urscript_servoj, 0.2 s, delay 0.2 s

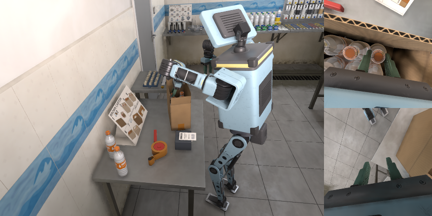R joints 135 40 -110 132 113 -76 102, 300 -148 357, -3 1 -100, 31 95 0, 42. L joints 114 11 -119 96 84 -75 -52, 477 74 217, 25 24 -94, 67 -74 -1, 33. Torso joints 503. Base. Camera -366 1195 1044, 54 -63 -56, -78 -62 -7
servoj([2.3604, 0.7033, -1.9216, 2.3021, 1.9757, -1.3212, 1.7811]) # right
rq_move(158) # right
servoj([1.9937, 0.1890, -2.0742, 1.6747, 1.4632, -1.3144, -0.9149]) # left
rq_move(179) # left
set_torso([0.503])
set_base([0.000, 0.000, 0.0000])

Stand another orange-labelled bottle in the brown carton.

servoj([2.3606, 0.7035, -1.9215, 2.3031, 1.9758, -1.3210, 1.7818]) # right
servoj([2.0111, 0.1937, -2.0599, 1.6817, 1.4806, -1.3345, -0.9239]) # left
rq_move(158) # left
set_base([0.000, 0.000, 0.0001])
